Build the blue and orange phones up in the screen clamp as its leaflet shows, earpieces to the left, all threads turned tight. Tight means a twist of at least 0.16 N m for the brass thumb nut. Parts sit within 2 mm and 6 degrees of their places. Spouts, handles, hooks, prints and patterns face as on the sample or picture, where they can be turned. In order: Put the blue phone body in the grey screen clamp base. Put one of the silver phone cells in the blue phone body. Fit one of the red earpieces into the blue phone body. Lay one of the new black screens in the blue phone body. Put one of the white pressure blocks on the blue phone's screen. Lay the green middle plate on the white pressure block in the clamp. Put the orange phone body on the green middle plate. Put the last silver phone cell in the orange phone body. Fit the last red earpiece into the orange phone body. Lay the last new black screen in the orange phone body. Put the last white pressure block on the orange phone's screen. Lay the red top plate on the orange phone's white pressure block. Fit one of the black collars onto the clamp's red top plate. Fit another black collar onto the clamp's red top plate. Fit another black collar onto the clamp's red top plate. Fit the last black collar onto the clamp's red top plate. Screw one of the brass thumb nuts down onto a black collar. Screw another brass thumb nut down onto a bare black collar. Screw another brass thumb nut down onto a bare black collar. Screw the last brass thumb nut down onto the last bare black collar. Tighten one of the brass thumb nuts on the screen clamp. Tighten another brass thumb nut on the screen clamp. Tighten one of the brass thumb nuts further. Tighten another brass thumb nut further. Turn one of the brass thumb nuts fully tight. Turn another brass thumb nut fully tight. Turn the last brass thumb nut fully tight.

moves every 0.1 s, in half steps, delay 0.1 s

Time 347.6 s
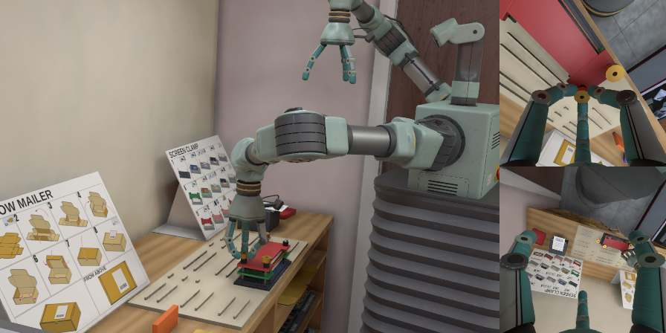C512 R562517658500600500447500415142t500418647i571541647m429541647e609487701 L504623581500600500583500445019t500517646i516491646m485491646e528540518

hold
hold
hold
L504494502500492500500t500493497i490506495m510504495
L504496502500482500500t500498499i497502498m504501498
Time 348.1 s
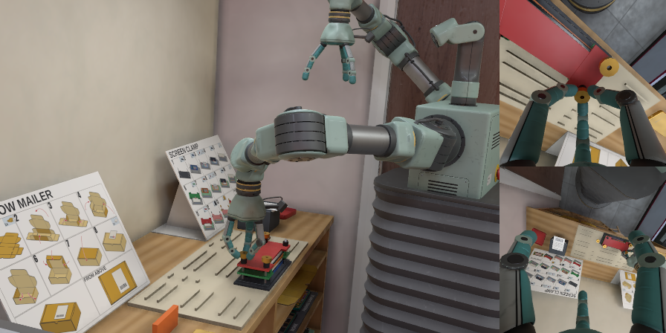C512 R562518658500600500447500415142t500418647i571541647m429541647e609487701 L504623581500600500575500433019t500517646i515491646m485491646e528540518

L502496501500462500500t500501500i501500500m499500500
L503496499499442502500t500502500i502499500m498499500
L503496499500410500500t500503500i503498500m497499500
L504496500500382500500t500504500i503497500m497498500
L503496499500364500500t500504500i503497500m496498500e498508504
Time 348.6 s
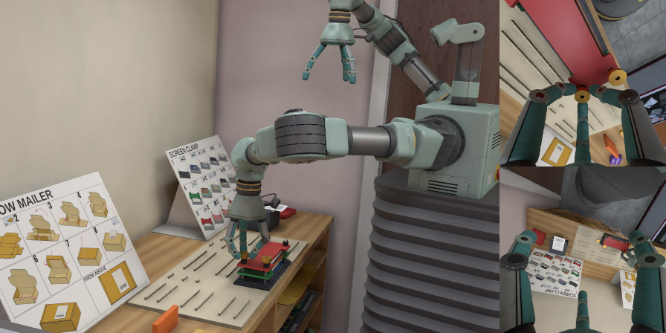C512 R562517658500600500447500415142t500418647i571541647m429541647e609487701 L504623581500600500596500472025t500520646i518490646m482490646e528541518

L502496501500360500500t500503500
L504498502500360500500t500502500
L504496502502360501500
L504498500501360503500
L503498499499360502500i501500500
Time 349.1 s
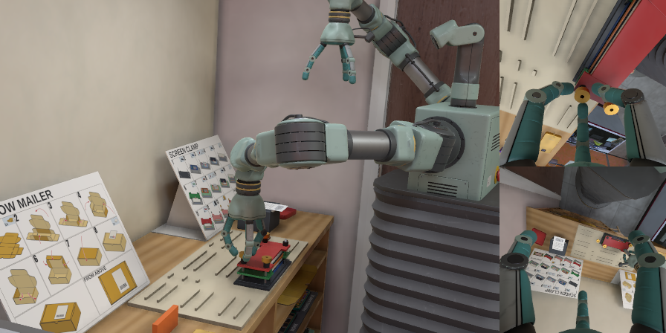C512 R562517658500600500447500415142t500418647i571541647m429541647e610488700 L504623581500600500568500573033t500524646i521488646m479488646e528544517

L503496499500360500500
L502496501500358500500e498508499
L502496501502358501500
L504496502502358501500
L504500500500360500500
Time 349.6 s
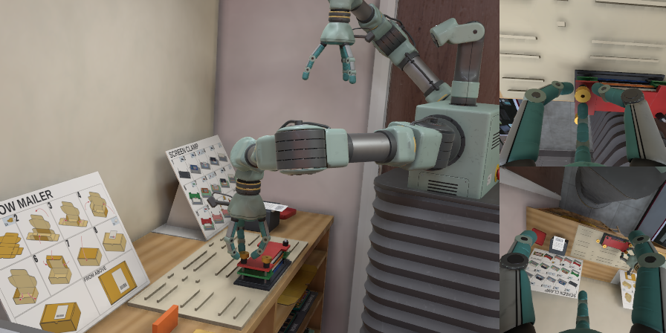C512 R562517658500600500447500415142t500418647i571541647m429541647e609487701 L504623581500600500475500597033t500524646i522488646m479488646e529546517

L504498500500360500500
L502496501500360500500e497510501
L502496501499360502500
L502496501499360502500
L504496502500360500500
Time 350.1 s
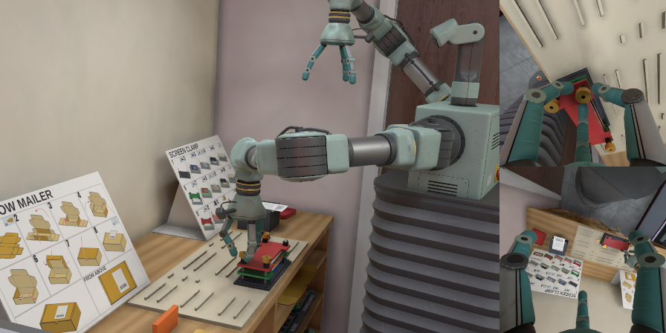C512 R562518658500600500447500415142t500418647i571541647m429541647e609488701 L504623581500600500402500521033t500524646i522488646m479488646e529549516

L504498500502358501500
L504498500502358501500t500501500e499508502
L504498500500360500500t500497500i496502499m504502499
L502496501500360500500t500499500i498501500m501501500
L502496501500360500500t500497499i496502499m504502499
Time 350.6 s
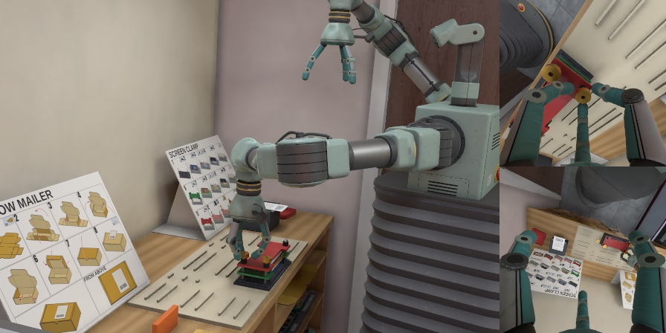C512 R562518658500600500447500415142t500418647i571541647m429541647e609488701 L504623581500600500438500422032t500524646i521488646m479488646e529552516

L502496501502364501500t500498501i499500501m501501501
L504496500500384500500t500496501i497501501m503501501
L504498500500412500500i497501501m503501501
L504498502500452500500t500495500i496503500m504502500
L502496501500488500500t500494500i495503500m501501500
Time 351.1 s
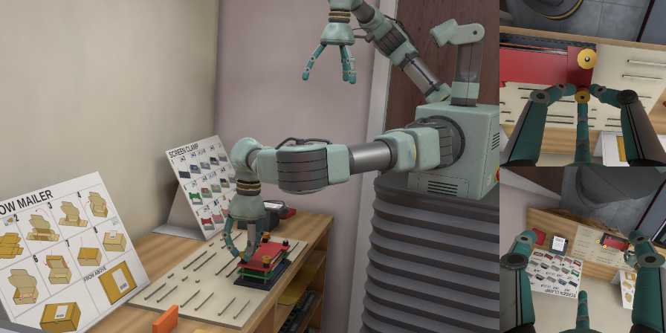C512 R562517658500600500447500415142t500418647i571541647m429541647e609488701 L504623581500600500533500406023t500519647i517490647m483490647e530555515

L502496501499526502500t500498499i499501499m501501499
L502498501499556502500t500495498i494503497m507504497
L502498501500590500500t500492495i490506494m512507494e496486504
L502496501500618500500t500492496
L502496501500634500500
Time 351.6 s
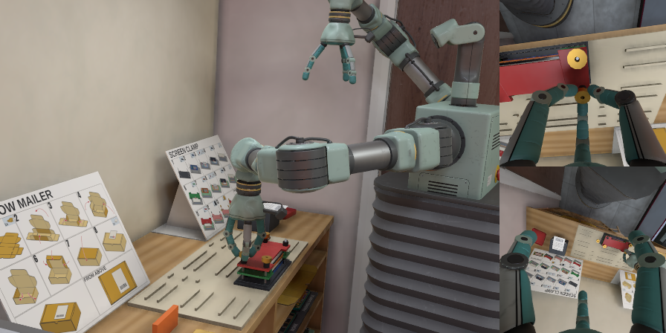C512 R562517658500600500447500415142t500418647i571541647m429541647e609488701 L504623581500600500498500400019t500517647i515491646m484490647e530554516

L504496502500640500500t500492496i489505495m511507494
L504496502500642500500t500490496i488506494m513508494
L504496502500642500500t500489495i487506493m514508493
L504496502499642502500e494486508
L504496502497642501500
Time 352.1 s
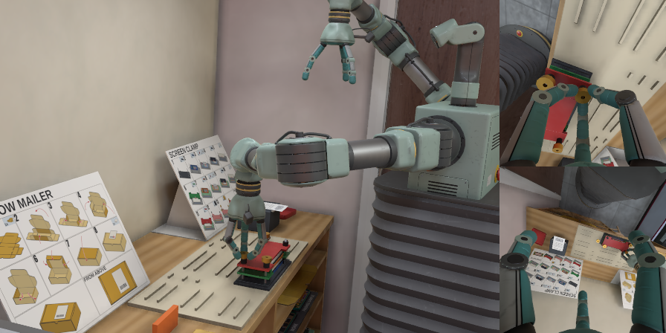C512 R562517658500600500447500415142t500418647i571541647m429541647e609488701 L504623581500600500410500457018t500517647i515492646m484491647e529552516

L504496502498642499500
L504496500498642499500
L504496500500642500500
Re497500496 L506496501500642500500e497484505
L506496501500642500500
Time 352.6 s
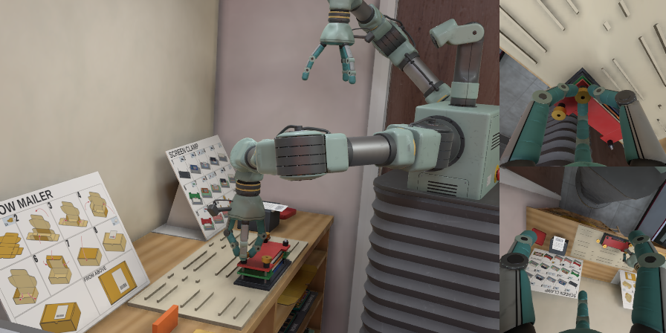C512 R561518658500600500447500415142t500418647i571541647m429541647e609488701 L504623581499600500422500562018t500517647i515492646m484491646e529549516

L506496501498642499500
L504496500498640499500
L504496500498640499500
L505496498500640500500
L505496498500642500500e498486504
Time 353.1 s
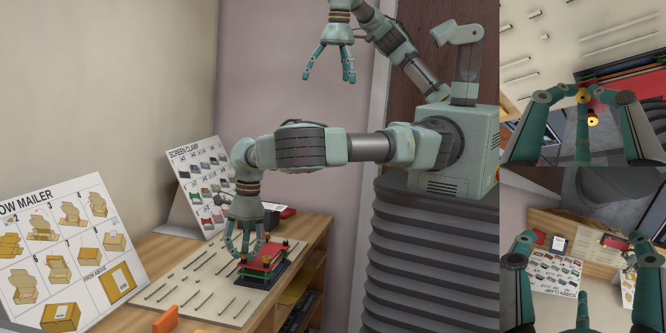C512 R562517658500600500447500415142t500418647i571541647m429541647e610487701 L504623581500600500521500598018t500517646i515492646m485491646e528546517

L505496498500642500500
L505496498498642499500i486505494
L504496497498642499500
L503496499500642500500
L503496499500640500500e496484507
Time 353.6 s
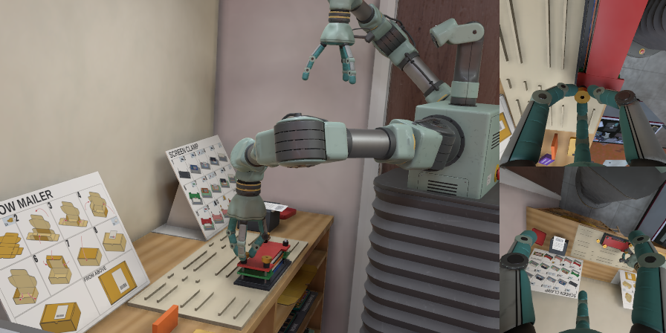C512 R562518658500600500447500415142t500418647i571541647m429541647e609487701 L504623581500600500594500534018t500517646i516492646m485490646e528543518

L503496499499636502500
L503496499499616502500
L503496499498590499500
L503496499498552499500
hold
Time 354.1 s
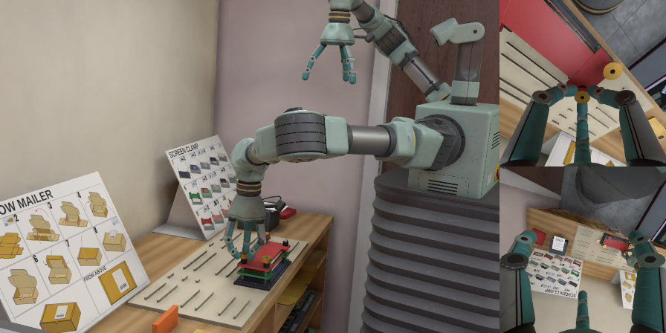C512 R562518658500600500447500415142t500418647i571541647m429541647e609487701 L504623581500600500581500442018t500516646i515491646m485490647e528540518

Li485505493m513509493
hold
hold
L502496501500492500500t500495498i493503497m507505497
L502496501500482500500t500501500i500501500m501500500
L503496499500464500500t500502500i501499500m499499500
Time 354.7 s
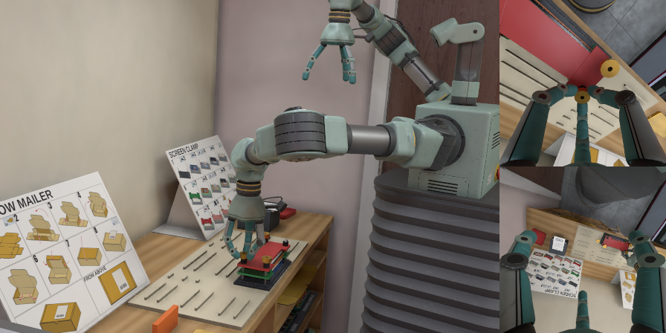C512 R562517658500600500447500415142t500418647i571541647m429541647e609487701 L504623581500600500577500436019t500517647i515491647m484490647e528540519

L503496499502444501500t500502500i502498500m498499500
L503496499502414501500t500503500i502497500m496499500
L503498499500388500500t500506500i504496500m495498500e498504504
L504498500500372500500
L504498502500368500500
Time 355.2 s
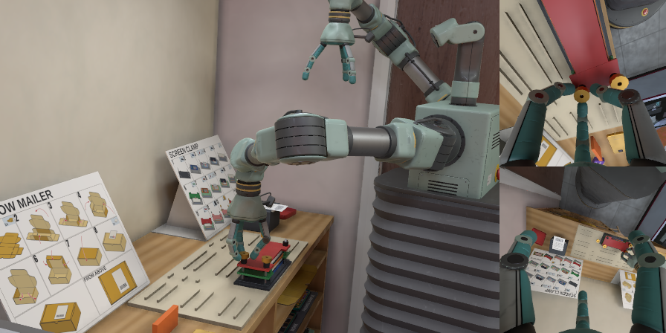C512 R562517658500600500447500415142t500418647i571541647m429541647e609487701 L504623580500600500600500491030t500523647i520488647m480488647e528541518

L504496502500366500500i501500500
L502498501500366500500
L503498499499366502500
L503498499501368503500
L504498500502368501500
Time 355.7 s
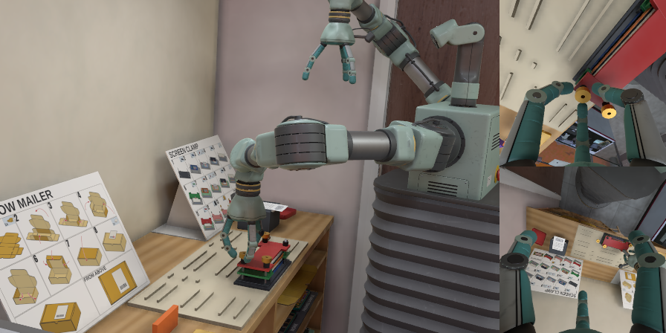C512 R562517658500600500447500415142t500418647i571541647m429541647e610487700 L504623581500600500557501582034t500525647i522488647m479487647e528544517

L504498502502366501500e498506504
L504496502500366500500
L504496502500366500500
L503498499500366500500
L503498499500366500500
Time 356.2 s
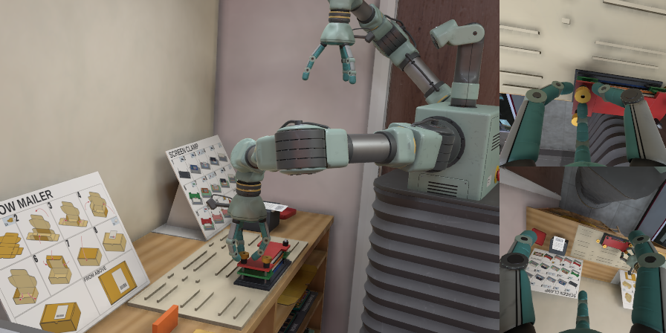C512 R562517658500600500447500415142t500418647i571541647m429541647e610487700 L504623581500600500457500590034t500525647i522488647m479487647e529546517

L502496501500366500500
L504496502502366501500t500499500i498501499m502502499
L504496502501366503500m501501499
L504498500499366502500i499501500
L502496501500368500500t500499500e496510507
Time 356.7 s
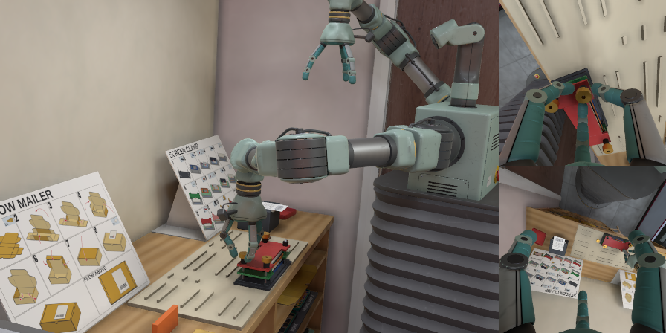C512 R562517658500600500447500415142t500418647i571541647m429541647e610487700 L504623581499600500400499507031t500524647i520488646m480488646e529550516

L502496501500370500500t500496500i497502500m503502500
L502496501502390501500t500495500i495502500
L504498500500416500500t500495500i495502500m504502500
Lt500495500i495502500m504502500
L504498502500488500500t500500499i495503500m504502500
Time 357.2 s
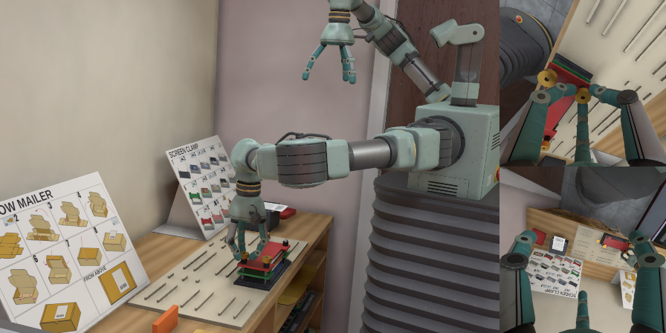C512 R562518658500600500447500415142t500418647i571541647m429541647e610487701 L504623581500600500430500429023t500519647i516490647m483490646e529552516

L504498502500522500500t500501500i495503500m499500500
L504498502500548500500t500494498i494504497m505504497
L502496501500580500500t500488496i489506493m511506494e496488504
L502496501500602500500t500488495m513506494
L502496501500616500500t500488495i489507493m513506494
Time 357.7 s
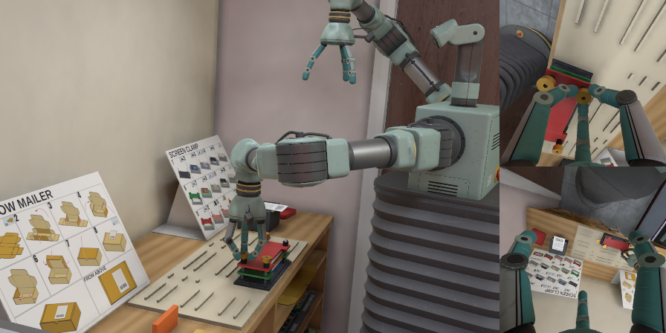C512 R562517658500600500447500415142t500418647i571541647m429541647e610487701 L504624580500600500411500454019t500518647i513492647m483491646e529552516

L504496502500620500500t500490495i490507494m512507494
L504496502500622500500t500490496
L505496503500622500500t500489495i488508493m513508493
Re495502497 L505496503500622500500t500487494i487509492m515508492e496486507
L506496501500618500500t500486494i485510491m516508492
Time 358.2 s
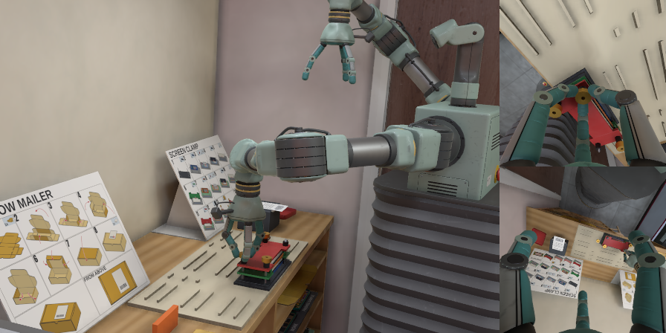C512 R562517658500600500447500415142t500418647i571541647m429541647e610487701 L504624580500600500407500536019t500518647i514492646m484491646e529550516

L506496501500602500500
L506496501500578500500
L506496501500546500500
hold
hold
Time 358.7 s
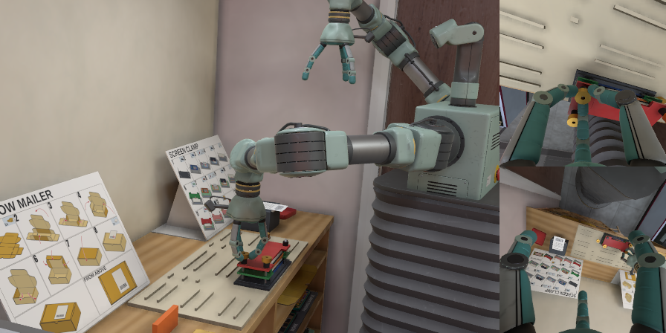C512 R561518658500600500447500415142t500418647i571541647m429541647e610488701 L504624581500600500455499589018t500517647i514491646m484491646e529547516

hold
L506496501498512499500
L506496501498528499500i486512491
L506496501500548500500
L505496498500560500500
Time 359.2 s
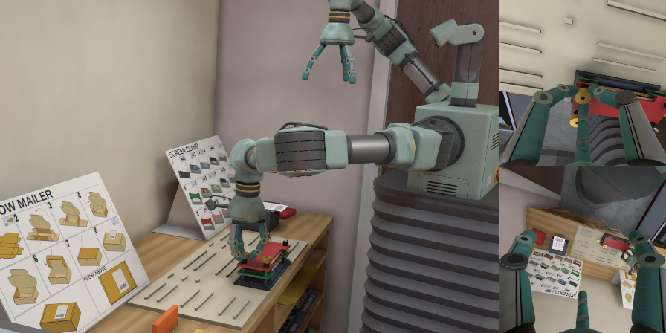C512 R561517658500600500447500415142t500418647i571541647m429541647e610488701 L504624581500600500466500594018t500517647i514491647m484492646e528547517

L505496498500570500500
L504496500499570502500t500486493i485513490m516505492
L504496500500560500500
L504496500500546500500
L504496500498528499500i486514490m516504492
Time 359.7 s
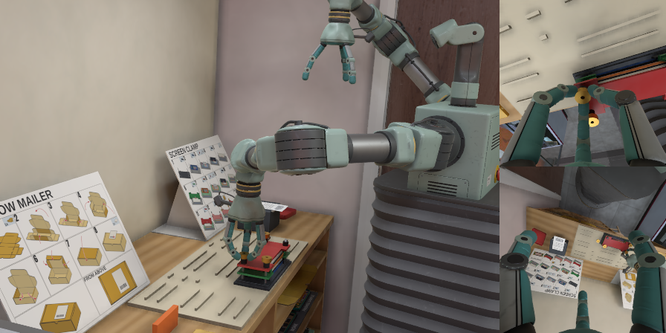C512 R562517658500600500447500415142t500418647i571541647m429541647e610488701 L504624581499600500515500599018t500517647i514491647m484493646e529546517

hold
hold
hold
L503496499500510500500m516503493e497492505
L503496499500522500500
L503496499500540500500
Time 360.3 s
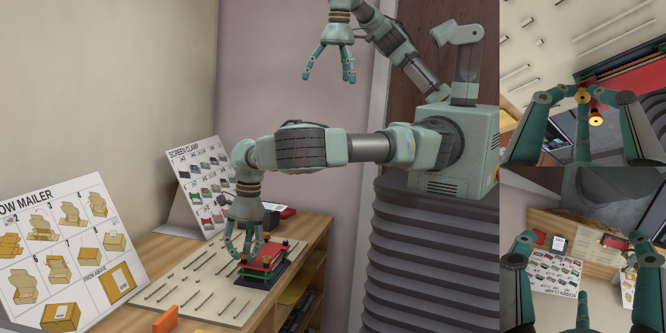C512 R562518658500600500447500415142t500418647i571541647m429541647e609488701 L504624581500600500525500597018t500517646i514491647m485492646e528546517

L503496499500550500500
L503496499500548500500
L504496500500538500500i486515490
L504496500500522500500
Lm517503492
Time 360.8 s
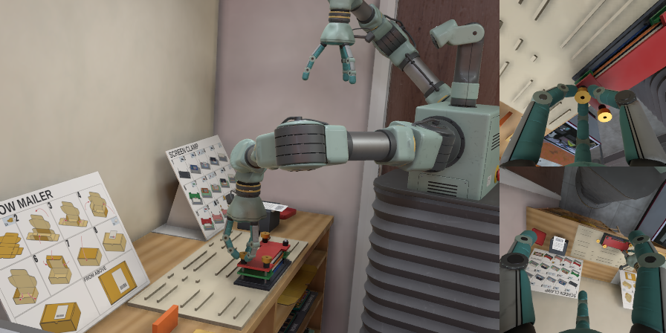C512 R562517658500600500447500415142t500418647i571541647m429541647e610488700 L504624581500600500555500584018t500517646i514491647m485492646e528545517

hold
hold
L503496499499512502500
L503496499499524502500
L503496499500540500500
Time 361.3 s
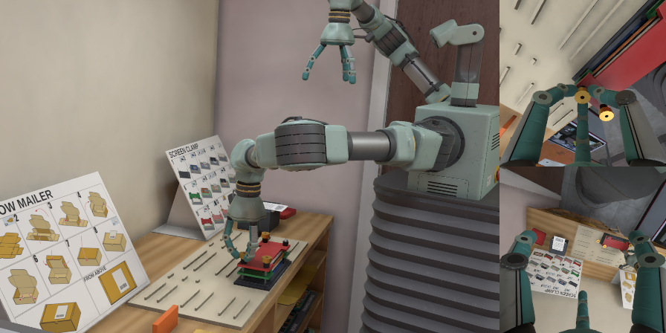C512 R562517658500600500447500415142t500418647i571541647m429541647e610488700 L504624581500600500558500581018t500517646i515491647m485491646e528545517

L503496499500550500500
L503496499500548500500
L503496499500538500500t500487494i485516489m516502493
L504496502500522500500
hold
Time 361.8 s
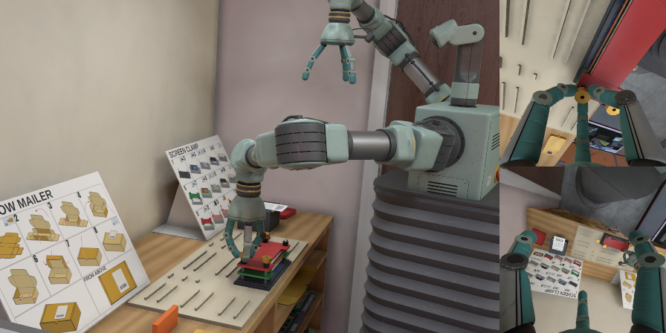C512 R562517658500600500447500415142t500418647i571541647m429541647e610488700 L504624581500600500582500557018t500517647i515491647m485491646e528544517

hold
hold
hold
L503496499500504500500
L503496499500514500500
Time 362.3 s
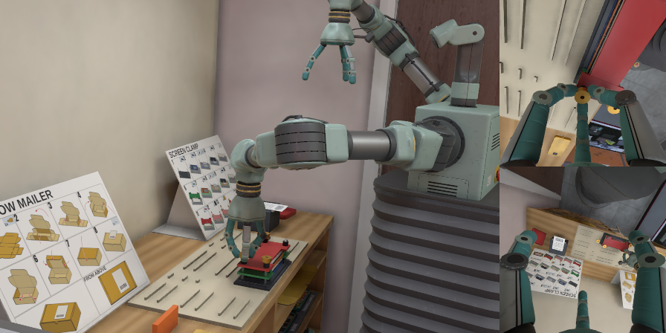C512 R562517658500600500447500415142t500418647i571541647m429541647e610488700 L504624581500600500584500554018t500517646i515491647m485491646e528544517

L503496499500528500500
L504496500499548502500
L504496500497562501500
L504496500498572499500e494484513
L504496502498572499500
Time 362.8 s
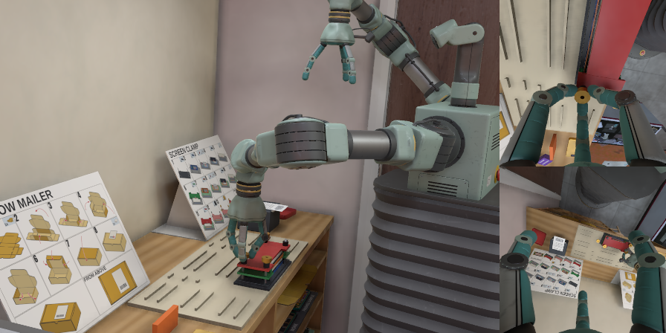C512 R562517658500600500447500415142t500418647i571541647m429541647e610488700 L504624581499600500595501531018t500517646i515491647m485491646e528543517

L504496502500562500500
L504496500500546500500
L504496500500526500500
L503496499500512500500
hold
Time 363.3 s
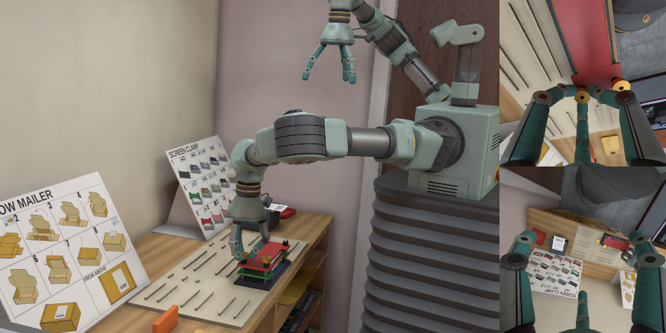C512 R562517658500600500447500415142t500418647i571541647m429541647e610488700 L504624581500600500599500488018t500517646i515491647m485491646e528541518

hold
hold
hold
L504496500500512500500
L504496500500524500500
L504496500500540500500
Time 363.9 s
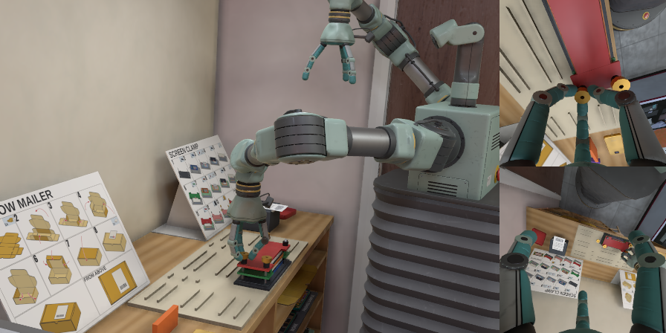C512 R562517658500600500447500415142t500418647i571541647m429541647e610488700 L504624581500600500599500484018t500517646i515491647m485491646e528541518

L504496500499550502500
L504496500499548502500m516501493
L504496500500540500500
L504496500m513504494
L503496499498510499500i487518489m510508495
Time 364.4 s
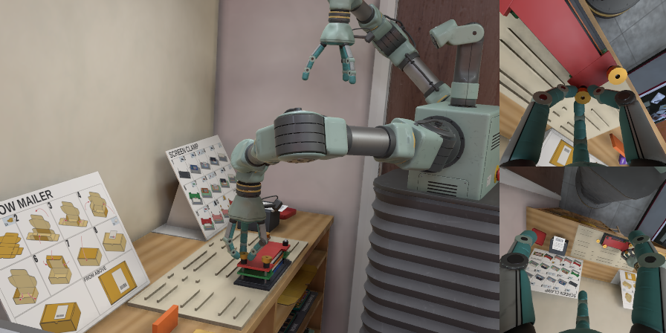C512 R562518658500600500447500415142t500418647i571541647m429541647e610488700 L504624581500600500588501453018t500517646i513490646m489486646e528540518

hold
hold
hold
L504496497500492500500t500493497i492508495m505504497
L504496497500482500500t500499500i500500501m501500500
L504496497500464500500t500501500i501499500m499499500
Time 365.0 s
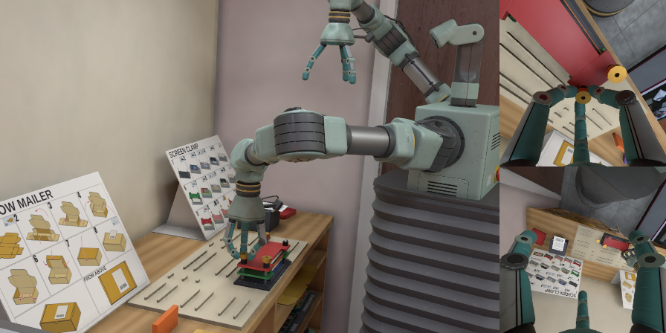C512 R562517658500600500447500415142t500418647i571541647m429541647e609488700 L504624581500600500588500452018t500517647i513490646m488487646e528540519

L504496497500444500500t500503500i502499500m497499500
L503498499502414501500t500504500i503499499m496499500
L503498499501388503500t500506500i505498499m493499500
L504496502500374500500i506498499m494500500
L504496502500370500500i505499500m495501501
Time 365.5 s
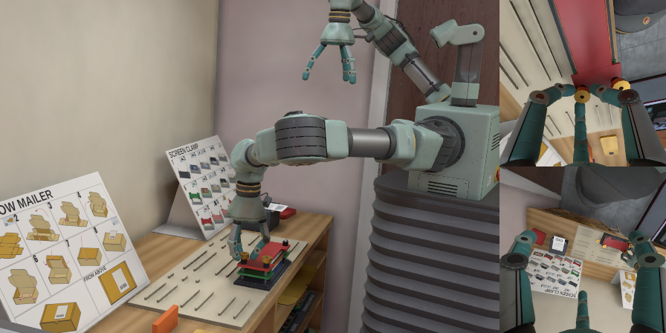C512 R562517658500600500447500415142t500418647i571541647m429541647e609488700 L504624581500600500600500492026t500521647i517488647m485485646e528542518

L504496502500368500500i502500500m497502500e497506505
L502498501499370502500
L504496502502390501500
L502494501502416501500t500495499i497502500m503502500
L503496499500452500500t500494499i496502500
